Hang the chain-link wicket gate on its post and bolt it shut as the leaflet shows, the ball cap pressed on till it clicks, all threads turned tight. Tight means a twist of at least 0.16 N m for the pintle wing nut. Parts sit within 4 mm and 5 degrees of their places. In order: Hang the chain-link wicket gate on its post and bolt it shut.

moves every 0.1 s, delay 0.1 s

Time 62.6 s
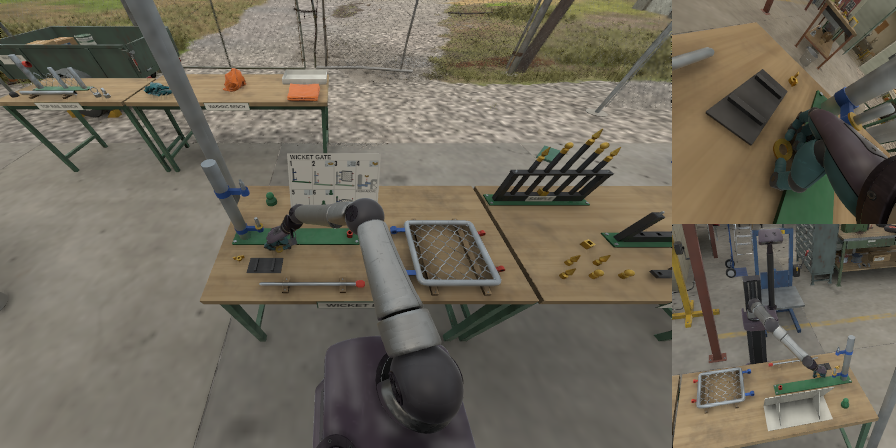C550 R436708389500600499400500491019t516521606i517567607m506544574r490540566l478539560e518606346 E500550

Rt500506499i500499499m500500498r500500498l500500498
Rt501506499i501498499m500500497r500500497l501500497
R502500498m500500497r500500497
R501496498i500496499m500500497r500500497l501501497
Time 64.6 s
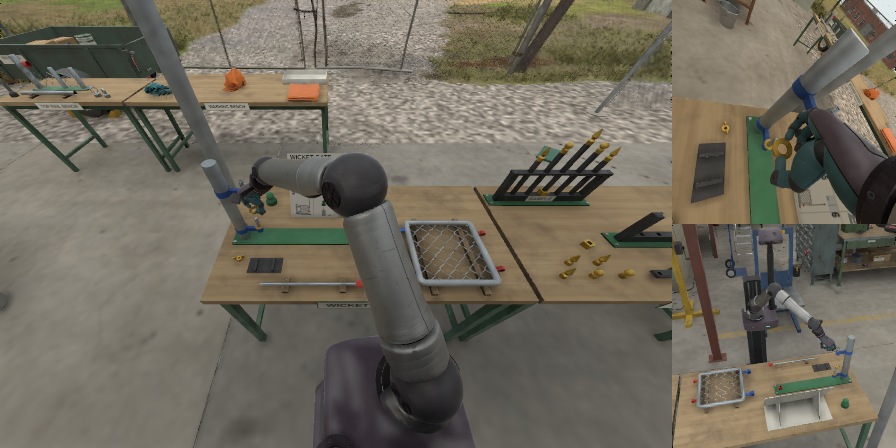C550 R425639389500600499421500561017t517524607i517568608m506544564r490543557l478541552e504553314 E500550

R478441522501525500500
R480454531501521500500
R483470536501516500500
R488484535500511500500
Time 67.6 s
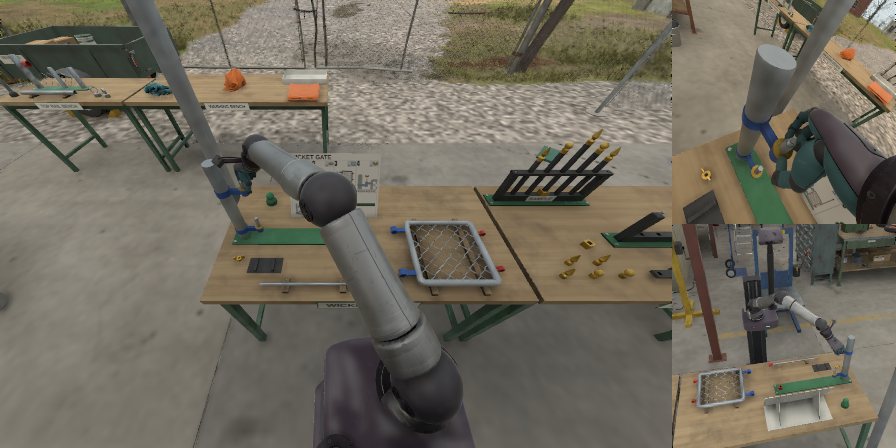C550 R416635406482597487442500582017t516524606i517568608m506545564r490543557l478541552e496567322 E500550

hold
Rt500501499i501498499
Rt500501500i500499500
Rt500498500i500502500
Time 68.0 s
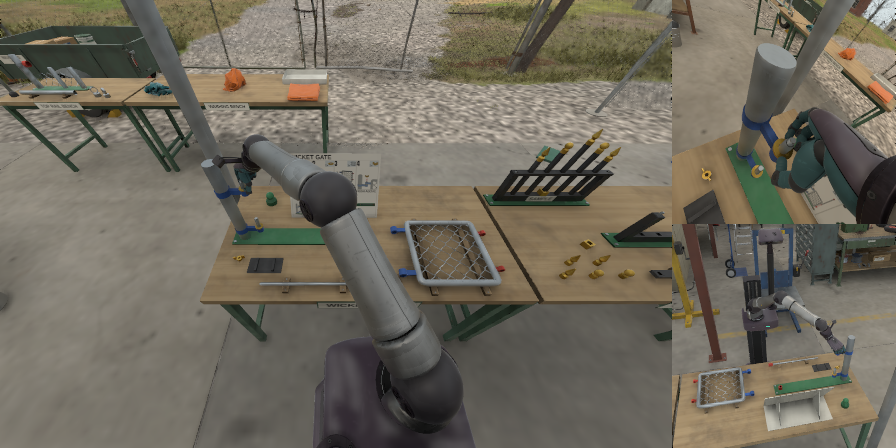C550 R416635406482597487442500582017t516524606i517568608m506545564r490543557l478541552e496568322 E500550

Rt499495500i499505500
Rt500493500i499508500m500499502r500500502l500500502
Rm500499505r500498503
Rt501498500m500499507r500499503l501498505
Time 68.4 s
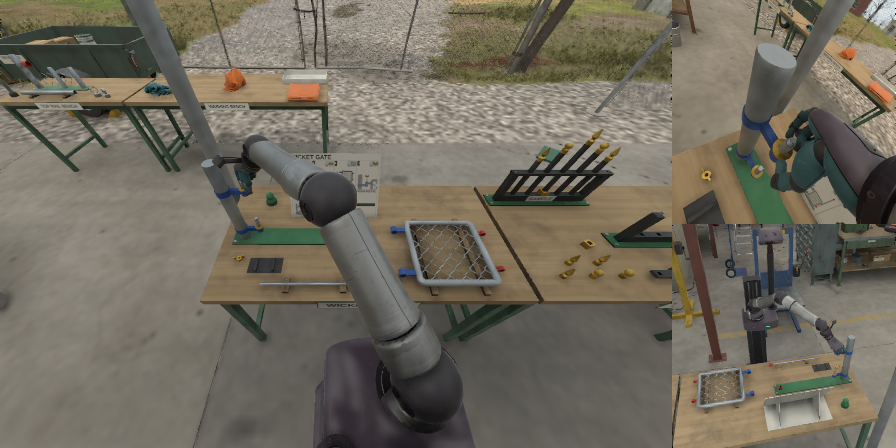C550 R416635406482597487442500582026t515519607i516574608m506544566r490542558l478541553e496568322 E500550

Rm500500506r501497504
R501496499m500500504r501498504l500500503
R501491499m500500503r500499503l500500502
R501483499l500500502
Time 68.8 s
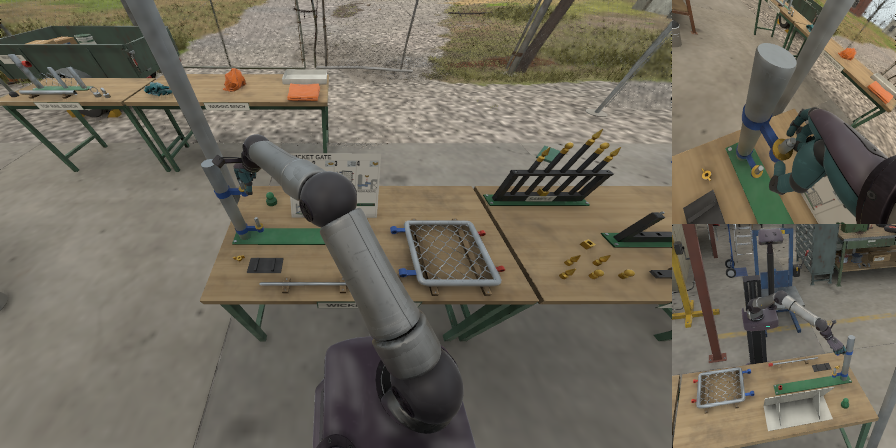C550 R416635406482597487442500582027t516518607i516576608m506544573r491539563l478539558e496567322 E500550

R501474499r500500502
R501467499r500500502
R501463498r500501501
R501464498r500501501
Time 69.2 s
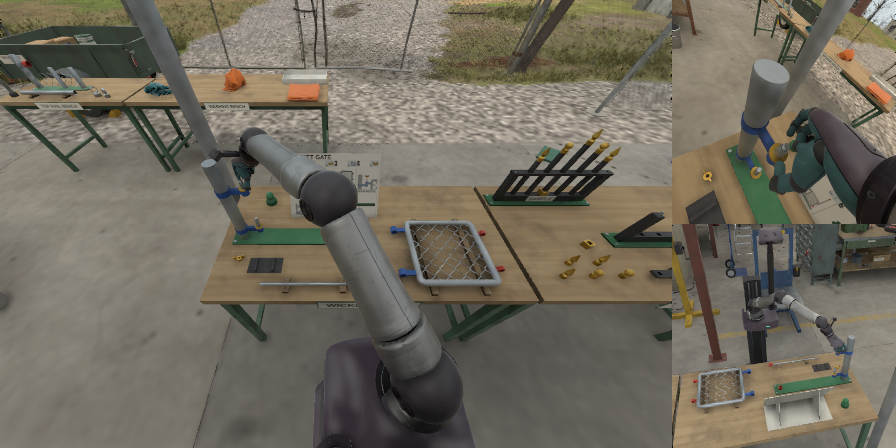C550 R416627406482597487442500582027t516518607i516576608m506544574r490539566l478539559e496566321 E500550

R501470498
R502480499
R502489499
hold
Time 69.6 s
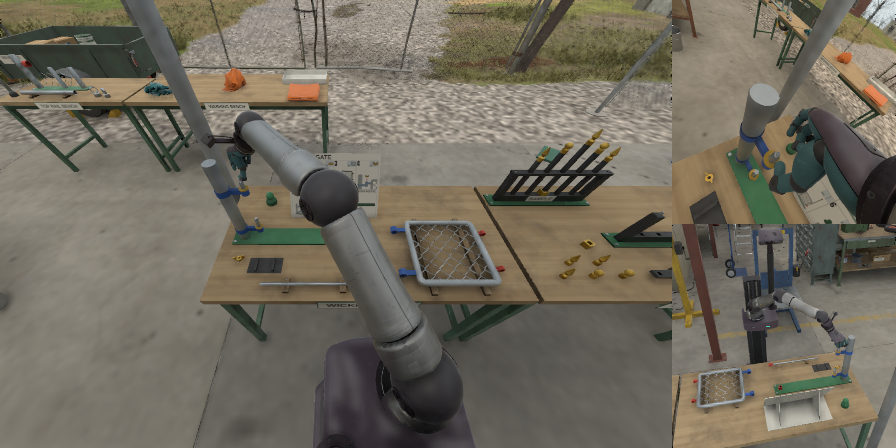C550 R416618406482597487442500582027t516518607i516576608m506544574r490540566l478539559e496565320 E500550

hold
hold
hold
B500497500
B502490500
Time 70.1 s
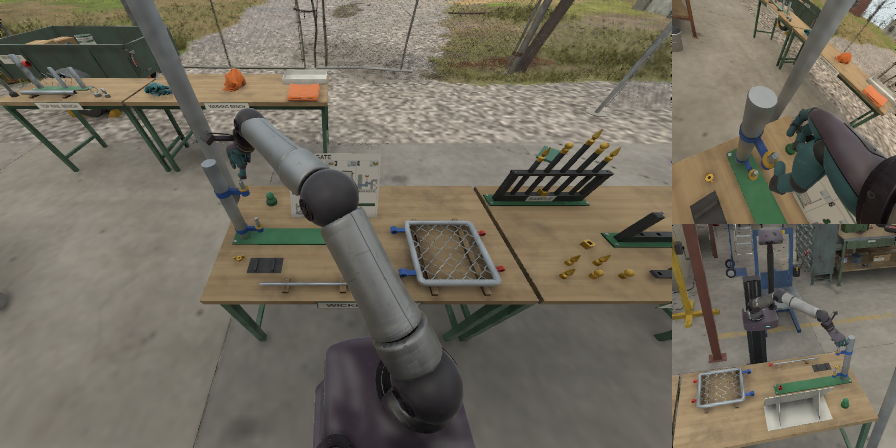C550 R416618406482597487442500582027t516518607i516576608m506544574r490540566l478539559e497565320 E500550

B504478500
B507466500
B509455500
B510446500
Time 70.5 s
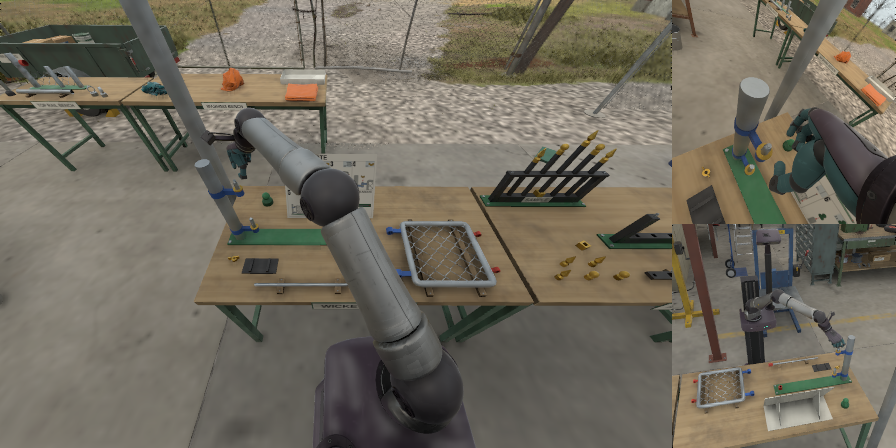C550 R417618407482597487442500582027t516518607i516576608m506544574r490540566l478539559e501565321 E500550

B511439500
B512435500
B513433500
B513432500
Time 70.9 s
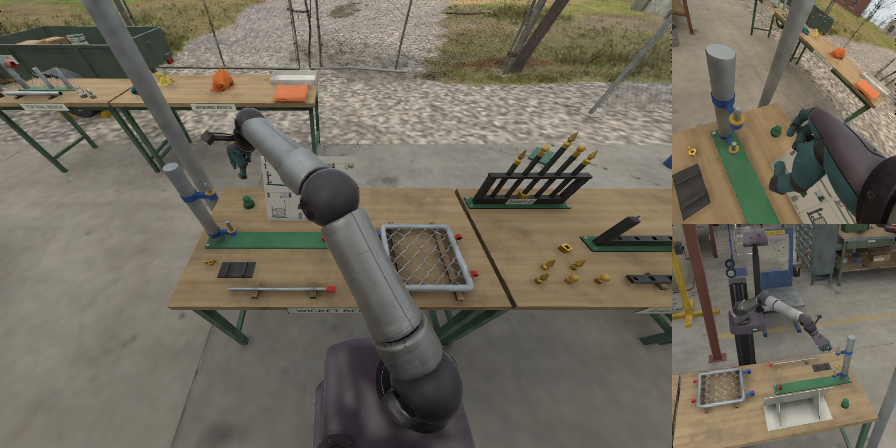C550 R416618406482597487442500582027t516518607i516576608m506544574r490540566l478539559e500565321 E500550

B513434500
B512438500
B511444500
B509451500
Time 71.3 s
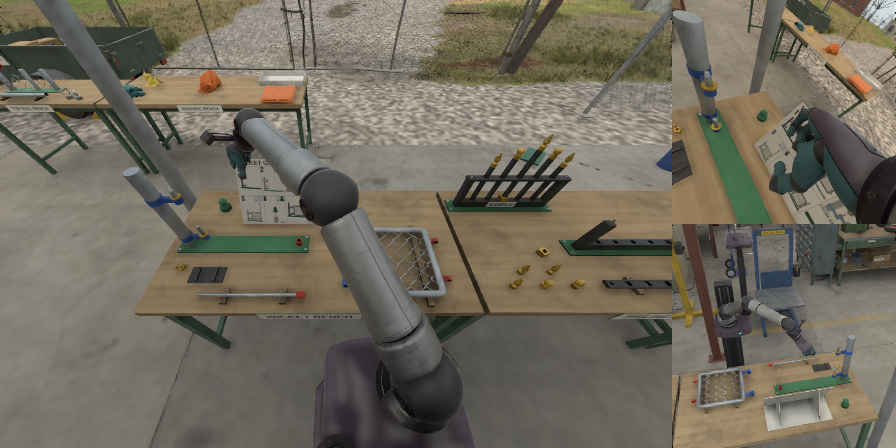C550 R416618406481597487442500582027t516518607i516576608m506544574r490540566l478539559e496565320 E500550

B507461500
B505472500
B503484500
hold
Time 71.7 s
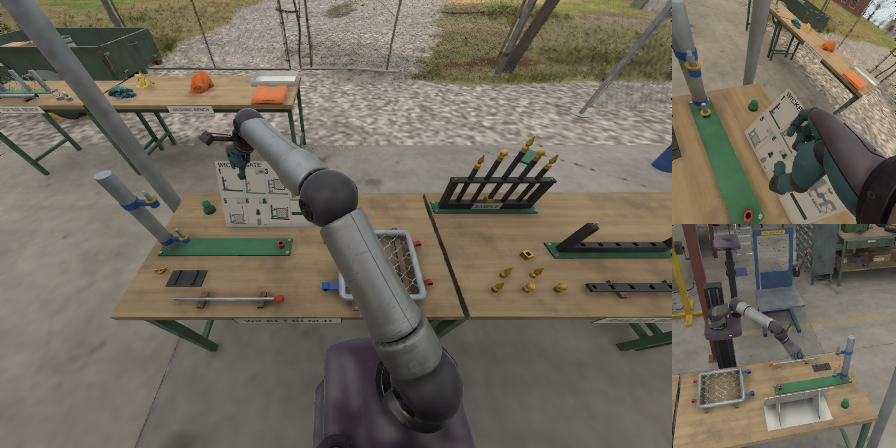C550 R415618406481597487442500582027t516518607i516576608m506544574r490540566l478539559e496565320 E500550

hold
hold
hold
hold
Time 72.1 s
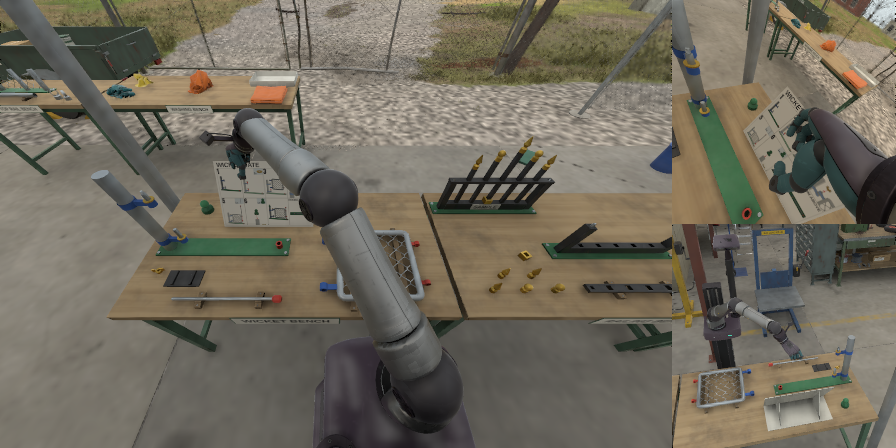C550 R416618406482597487442500582027t516518607i516576608m506544574r490540566l478539559e497565320 E500550

hold
hold
hold
Ri500500501
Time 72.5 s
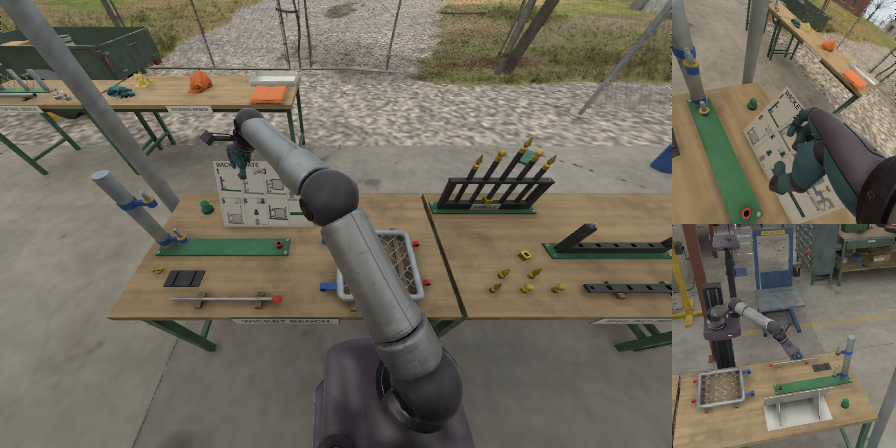C550 R416618406482597487442500582027t516518607i516576608m506544574r490540566l478539559e497565320 E500550

Rt501497506i500505508m499500508r500499503l500500501
Rt502488515i501516516m499508528r499498518l502496509
Rt500478516i502525514m498535545r497519545l500505534
Rt498475509i504519507m499557539r497551551l496535547
Rt498483502i502507501m500553520r498561533l490564531
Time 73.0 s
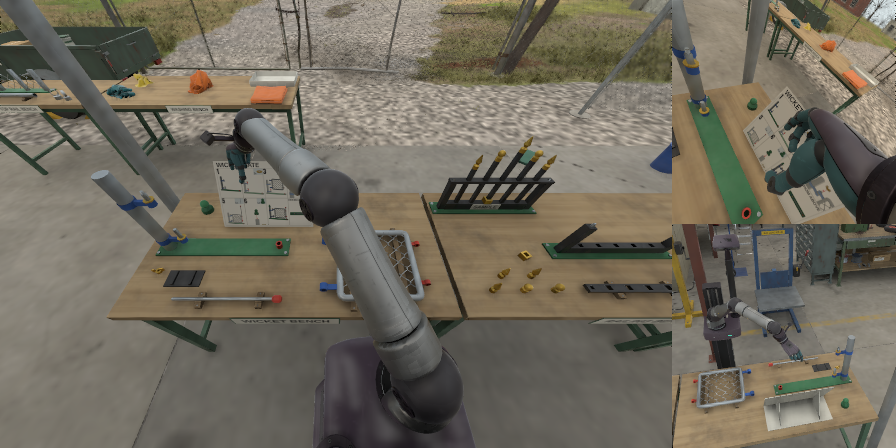C550 R416618406482597487442500582078t517496624i518602625m505576622r488558614l478545596e497565320 E500550

Rt499492499i503504499m499527503r500546508l493553509
Ri502503499m500511499r501521498l499528495
Rr500509498l501511495
R504500499t499510501i500487501m500489500r500491500l501492503
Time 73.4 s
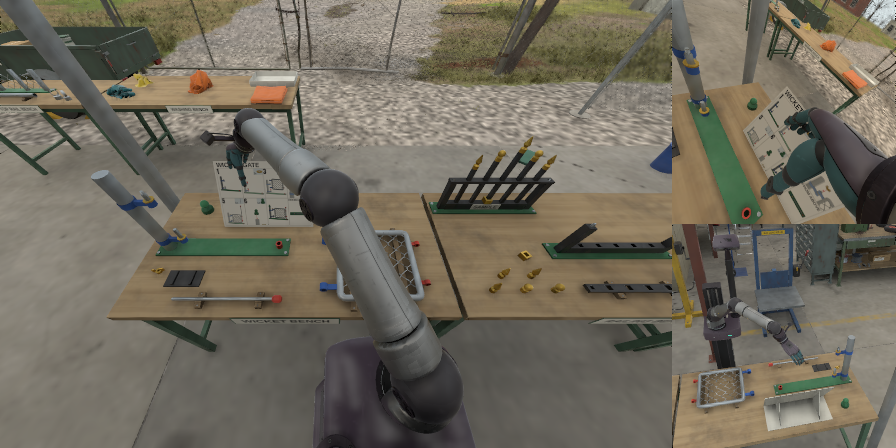C550 R416618406482597487442500582096t516488623i521606624m504606625r488605622l472601604e497565320 E500550

R509502500499501499500t499511501i500484501r500488500l500491504
R517505501498502499500t500514500i500487500m500487500r500488500
R529510503497504497500t500512500i500489500m500487500r500489500l500489502
R541516504495506496500t500513500i500487500m500488500r500488500l500485501
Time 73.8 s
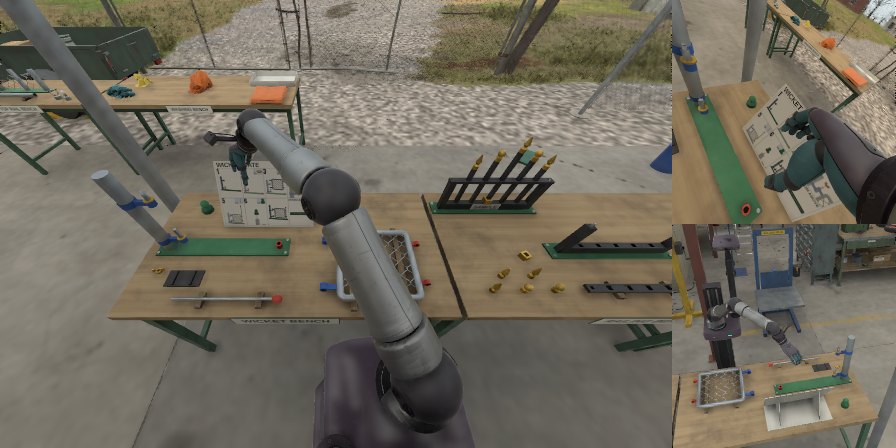C550 R420619407483597486444502583069t515504624i521587625m504589625r488590622l472589609e498564320 E500550

R552521506494508495500t500514500i500487500m500488500r500488500l500487500
R560525507492509495500t500512500i500489500m500488500r500488500l500497500
R564528507492509495500t500510500i500495500m500495500r500495500l500497500
R566529507491509494500t500502500i500497500m500495500r500495500
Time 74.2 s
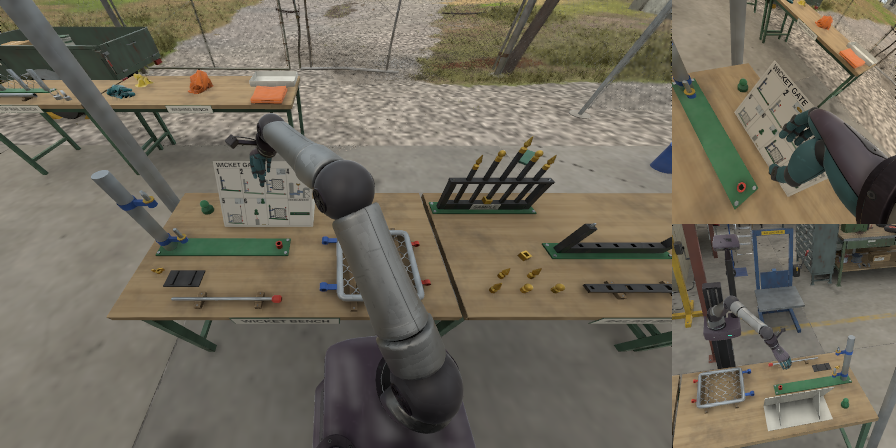C550 R437627409486597480452511587040t515519624i521573625m504574625r488576622l472577609e504560321 E500550

R566529507491509494500t500502500r500497500
R566529507491510495500t500504500i500496500m500498500
R566529507491510495500t500501500i500499500
R566530506491510495500t500501500i500501500
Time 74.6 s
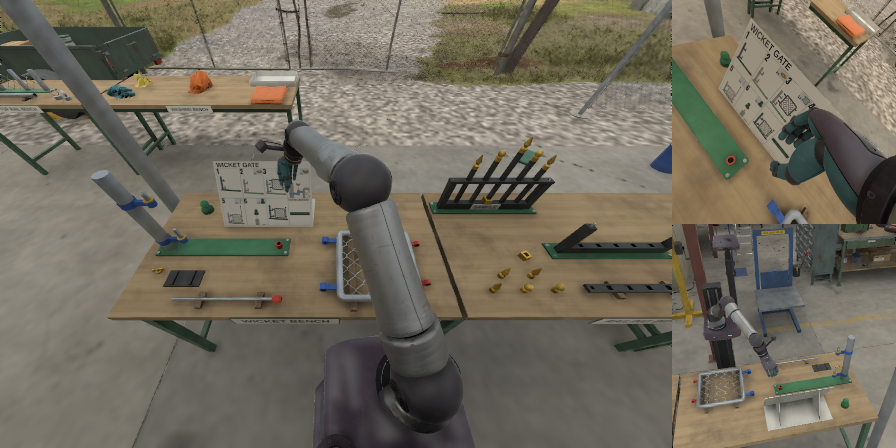C550 R458637411489595472462522590034t515522624i521570625m504572625r488573622l472575609e511559323 E500550

R566530506491509495500
R566531506491509496500i500501500
R566532506490509496500
R565532506490509497500
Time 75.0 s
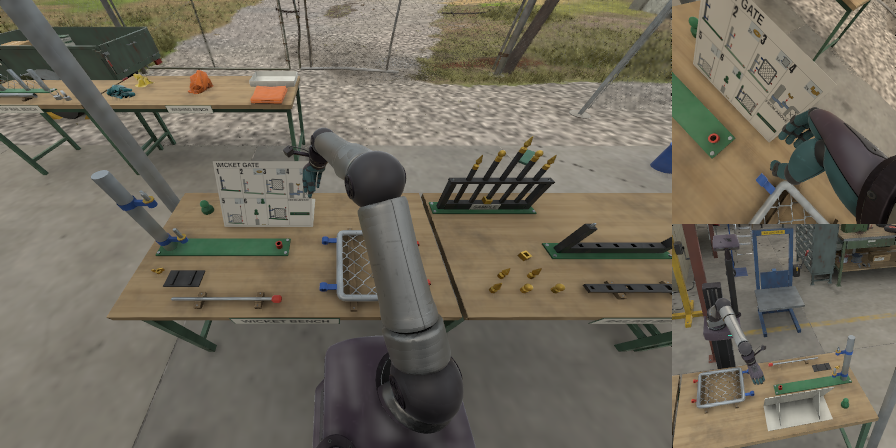C550 R478646413490592463473533590035t515522624i521572625m504572625r488573622l472575609e517561327 E500550

R565533505490509497500
R564533505491509497500
R564534504490509497500
R564534504490509497500
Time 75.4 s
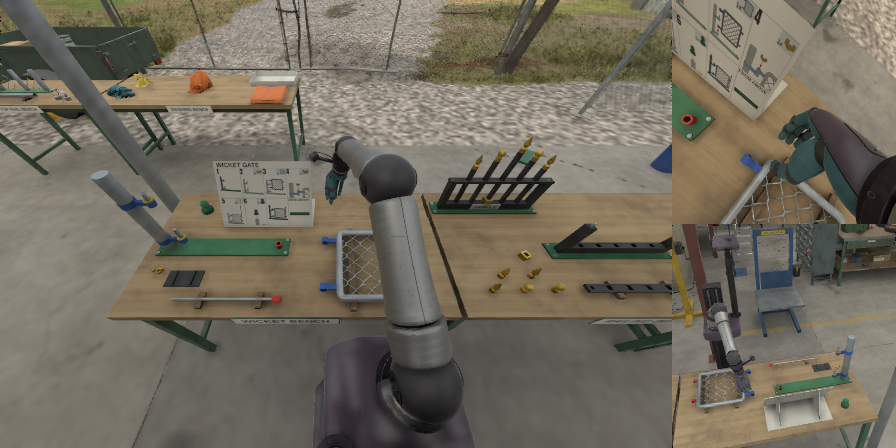C550 R498657414489588454483544588035t515522624i521572625m504572625r488573622l472575609e524566333 E500550

R564535503490509497500
R564537503490509498500
R563538501490509498500
R561540500491509499500
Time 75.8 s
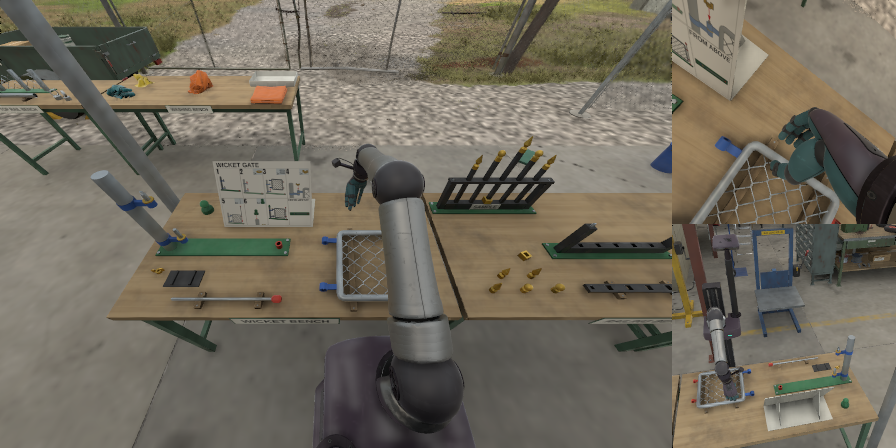C550 R518669415486583445493554584035t515522624i521572625m504572625r488573622l472575609e532575339 E500550

R558542498492508499500
R554544495494506499500
R546543492496504499500
R536539491497502499500
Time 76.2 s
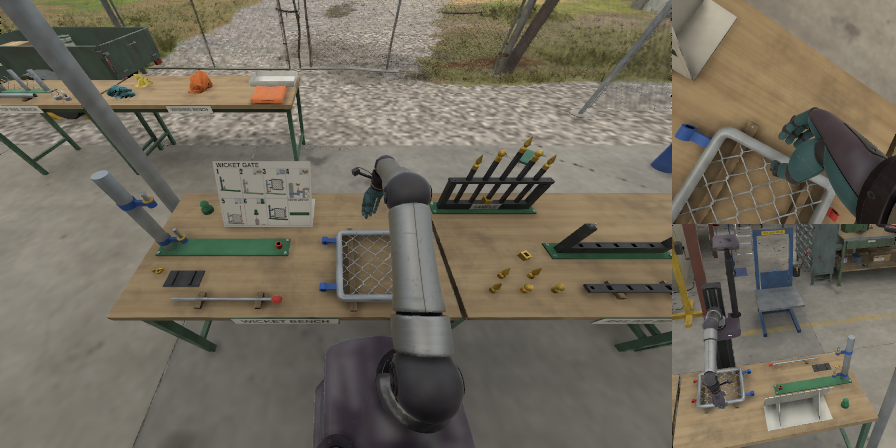C550 R535682414483578440499561580035t515522624i521572625m504572625r488573622l472575609e540586343 E500550

R524530491
R515521493
hold
R503505497
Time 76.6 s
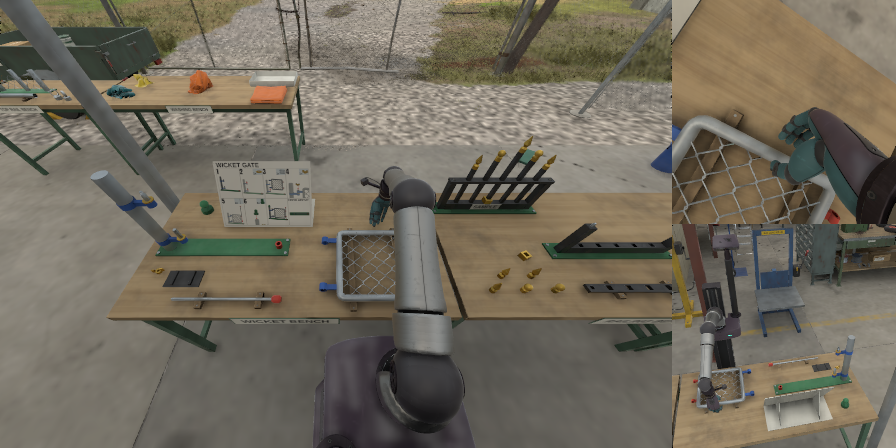C550 R541690412482577439500562579035t515522624i521572625m504572625r488573622l472575609e543590345 E500550

hold
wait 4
R500499499
R499499499
hold
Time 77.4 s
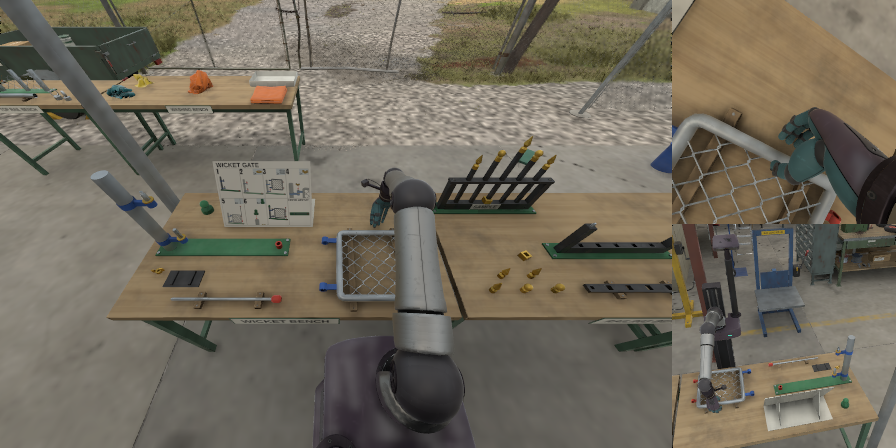C550 R541691412483578439500562579035t515522624i521572625m504572625r488573622l472575609e543590345 E500550

hold
hold
R499501497
R498505495
R497509491
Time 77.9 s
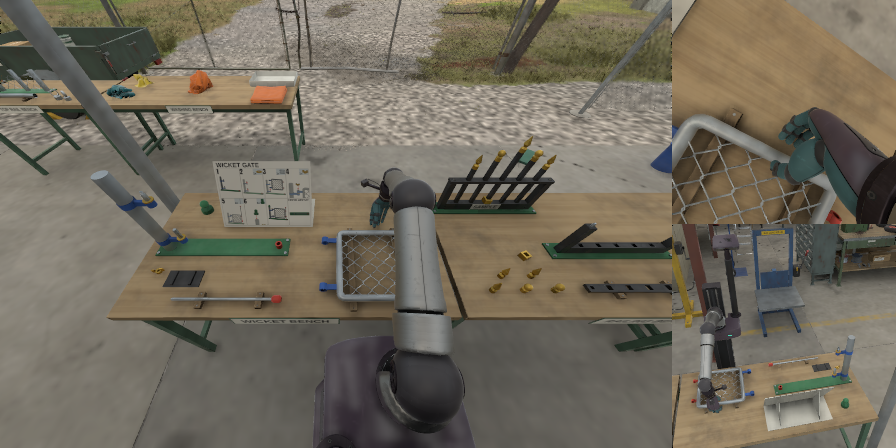C550 R541691412483578439500562579035t515522624i521572625m504572625r488573622l472575609e543590345 E500550

R496513488
R496514488e495499499
R497513488e495500500
R497512490
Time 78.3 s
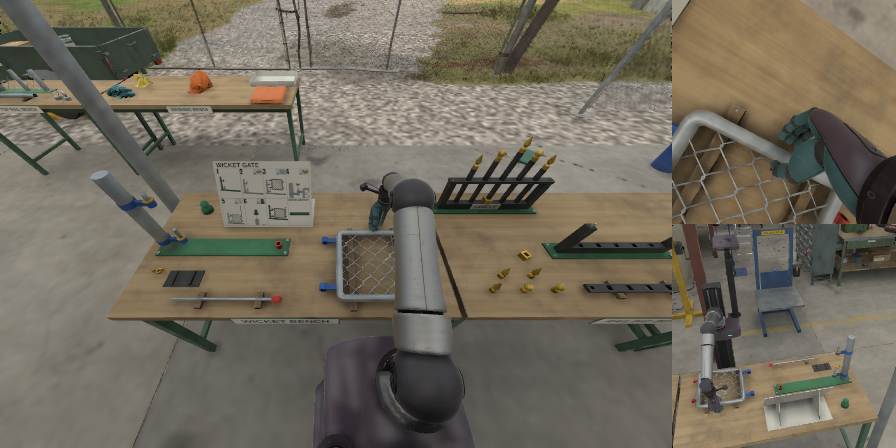C550 R540695409483578439500562579035t515522624i521572625m504572625r488573622l472575609e542589344 E500550

R498510491
R499508492
R499506494
hold
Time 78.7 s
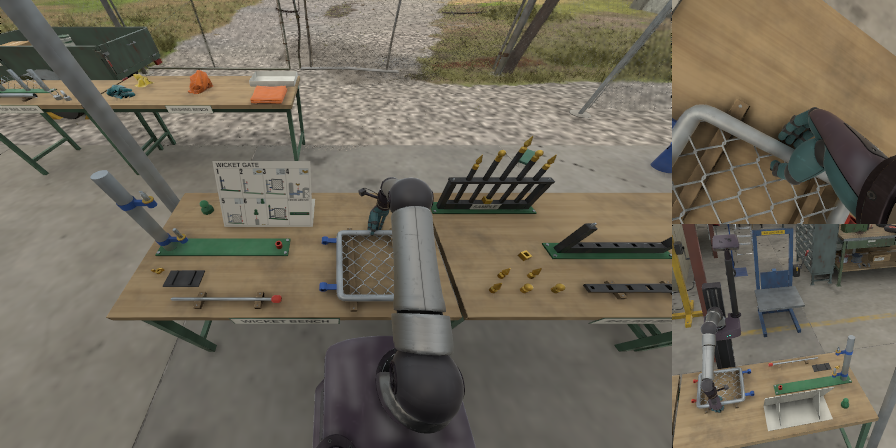C550 R539698406483578439500562579035t515522624i521572625m504572625r488573622l472575609e541589344 E500550

hold
hold
hold
Rt500505500i500495500m500496500r500495500l500495500
hold
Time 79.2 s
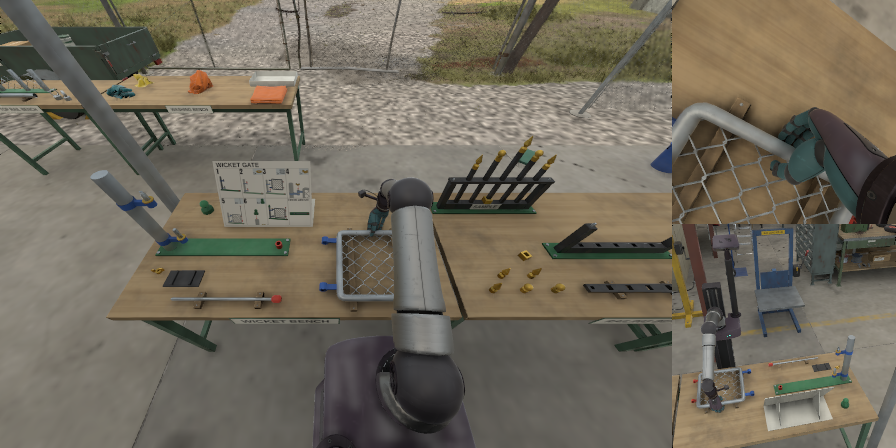C550 R539699405483578439500562579033t515523624i521571625m504571625r488571622l472574609e541589344 E500550

Rt500505500i500495500m500496500r500494500l500495500
Rt500504500i500495500m500496500r500494500l500495500
Rt500504500i500495500m500496500r500494500l500495500
Rt500504500i500499500m500496500r500494500l500495500
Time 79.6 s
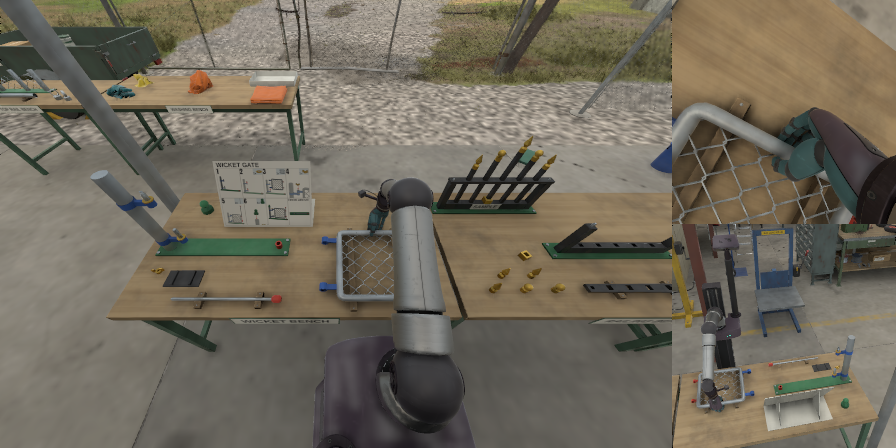C550 R539699406483578439500562579022t515528625i521565626m504566625r488565622l472567609e541589344 E500550

Rt500499500m500495500r500500499l500495500
R501499498t500502499i500497499m499500500r500498499l500496500
Rt501517495i500489497m500497498r500496499l501499500
Rt503532487i499482494m500493496r500495499l501497499
Rt505540480i499477491m501489495r501493498
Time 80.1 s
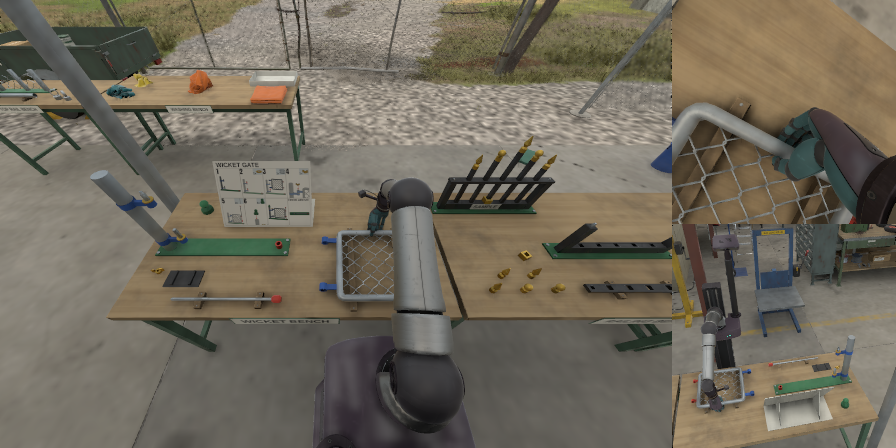C550 R539699405483577439500562579019t515530624i521564625m504564625r487564622l472564610e541589344 E500550

Rt505539481r501493497
R501497499501501500500
R500495499502501500500m500490496
R500490499503501500500
R500485499505501500500
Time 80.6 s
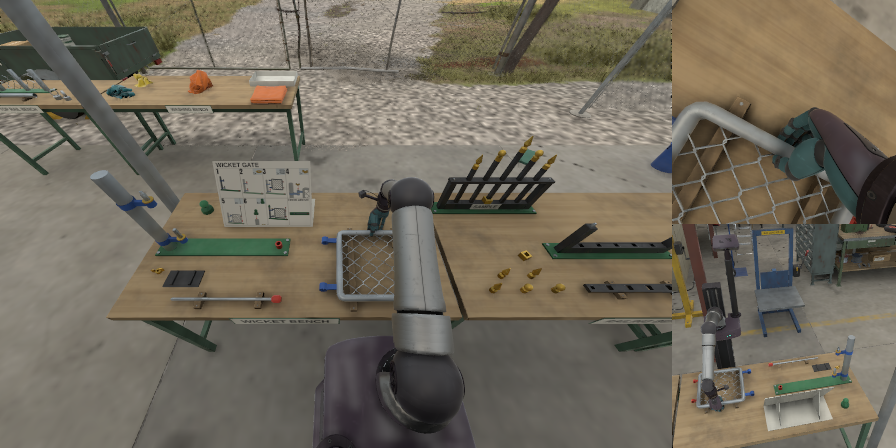C550 R539699405482578440500561579017t516531624i522564625m505564625r488563622l473564609e542587344 E500550

R500478498507501500500
R500473498510501500500
R500467498512500500500
R501460498514501500500
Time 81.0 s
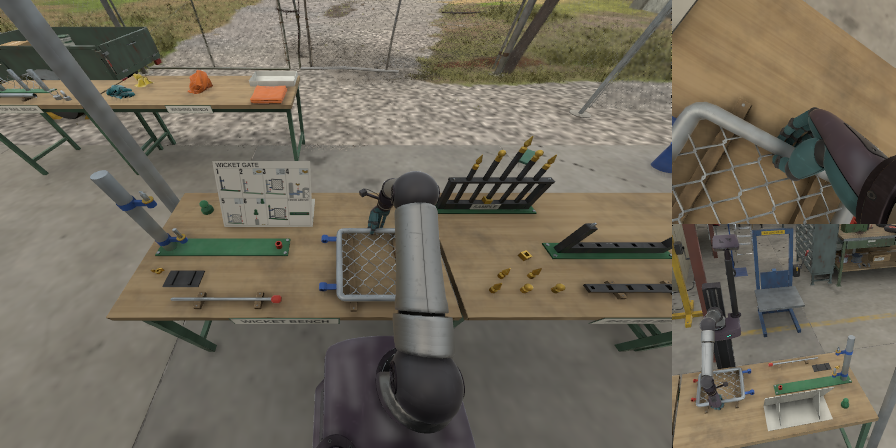C550 R539693405482582446500555584017t516531624i522564625m504564625r488563622l473564609e542578340 E500550

R501455498515501499500
R501453497516501499500
R501453497517500499500
R501454497517500500500
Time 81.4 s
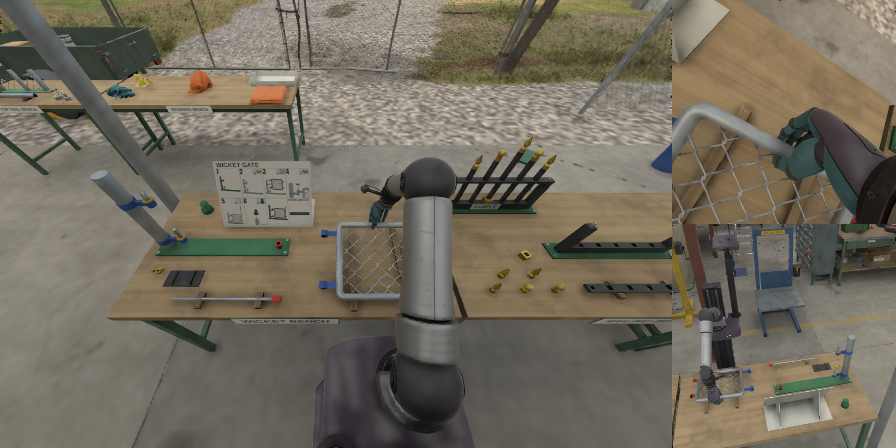C550 R539681405482590460500541591017t516531624i522563625m504563625r488563622l473564609e543564332 E500550

R501454497518501500500
R501455496517501500500
R501455496518501500500
R501456496517500500500
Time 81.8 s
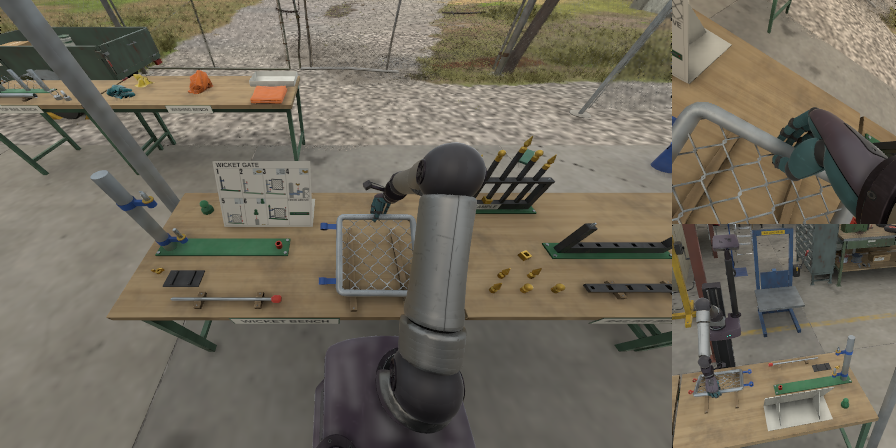C550 R539668404482596478500523597017t516531624i522563625m504563625r488563622l473564609e547552321 E500550

R502458496517500499500
R502459495517501499500
R501461495518501500500
R501462495518501500500
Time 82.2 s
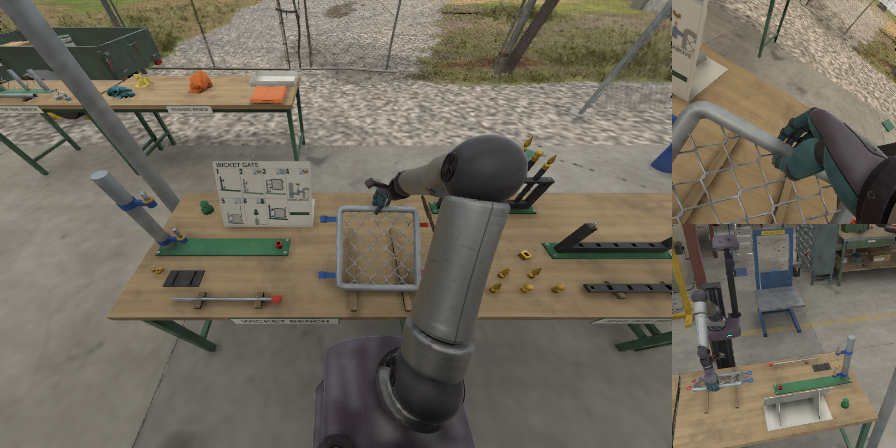C550 R539656404483598496500505600017t516531624i522563625m504563625r488563622l473563609e552545311 E500550

R501463495518500500500
R501465494517500500500
R501467494517500500500
R501468493517500500500
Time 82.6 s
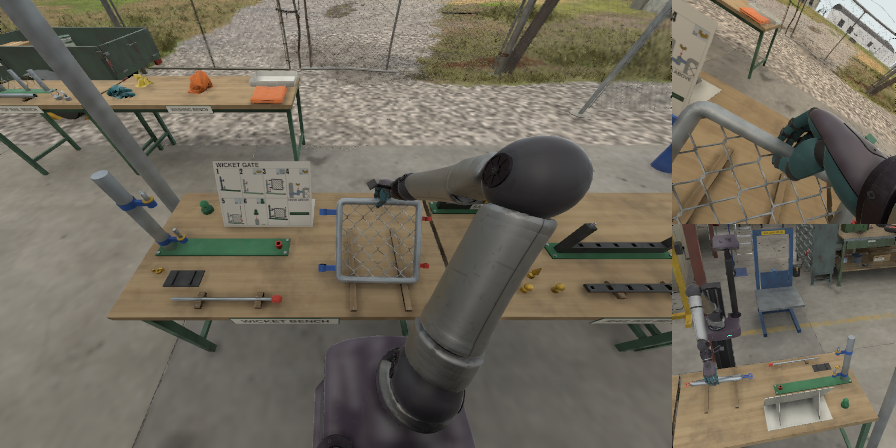C550 R539646403483597514500486599017t516531624i522563625m504563624r488562621l473563609e562541301 E500550

R501470494518500500500
R501471494518500500500
R501473494518500500500
R501474493518500500500e542518484
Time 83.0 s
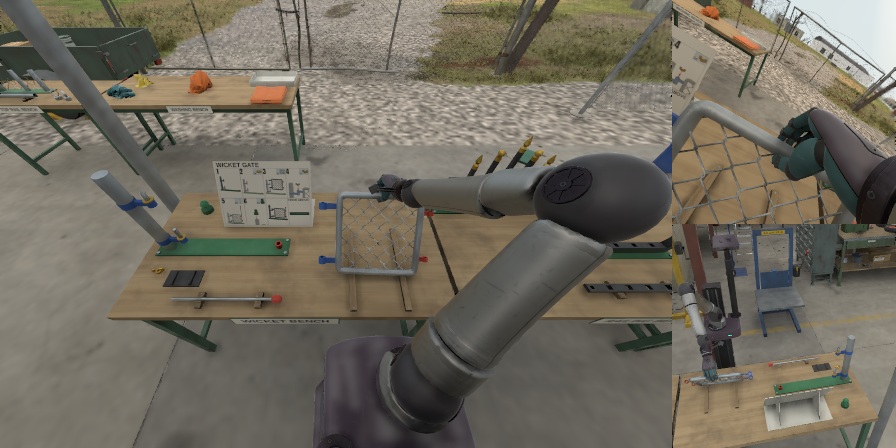C550 R539637402483593532500468595017t517531624i522563625m504563624r488562621l473562609e575543293 E500550

R500476493518500501500t503539481i498477491r500496499e541520486
R500478493518500501500
R500480493518500501500
R500482493517500500500
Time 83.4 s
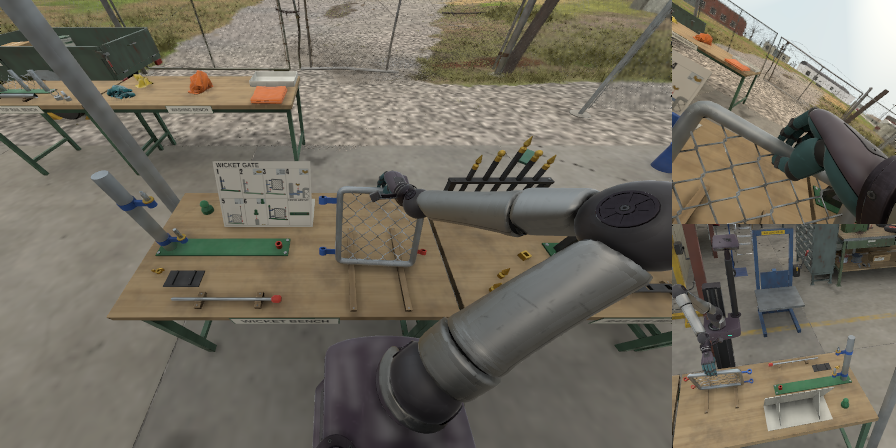C550 R539631400483586549500450587017t516530624i521563626m504562624r488562622l473562609e587549289 E500550

R500485493517500500500
R500487493517500500500
R500487493517500501500
R500487493516500501500
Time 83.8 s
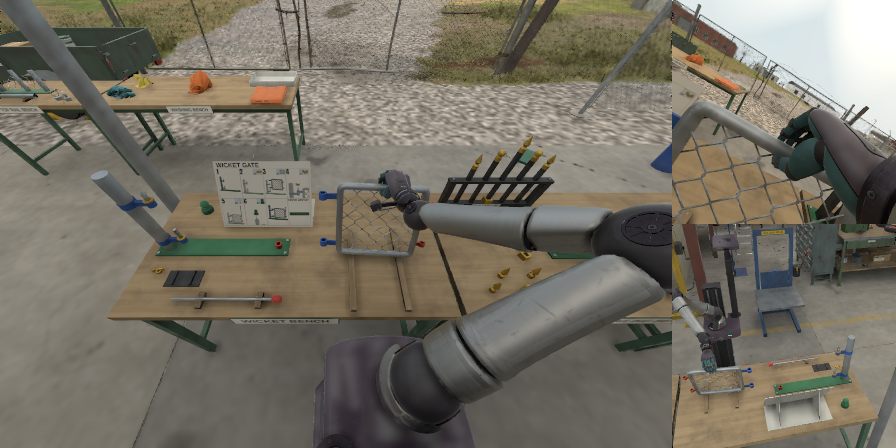C550 R539626399483575564500436576017t517530624i521563626m504562624r488561621l473562609e596556288 E500550

R500485493514500501500
R499483494512500500500t502539480m500493497r501496499l499499500
R499479495510500500500
R499477495507500500500e504503493
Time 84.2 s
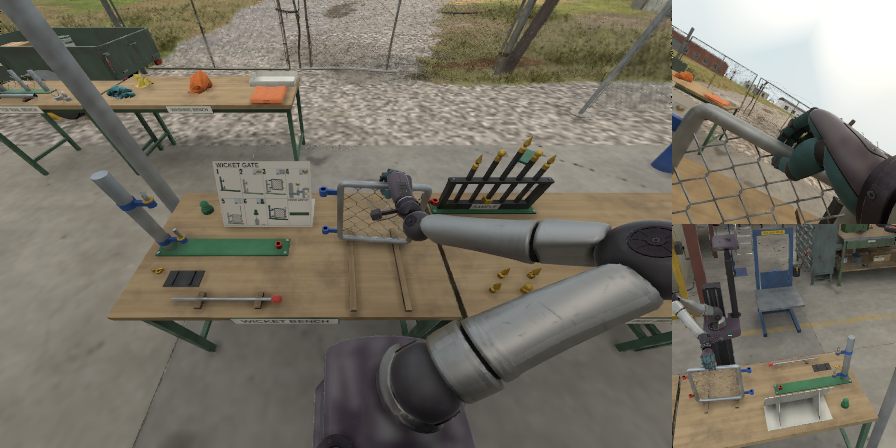C550 R539622398483565574501425566018t515529625i521561625m504561624r488560621l472561609e600562287 E500550

R500474496505500500500i499481492m500495498r500497499l500499500e501497489
R500470496e495489486
R500468497e489484485
R500467498e486481484
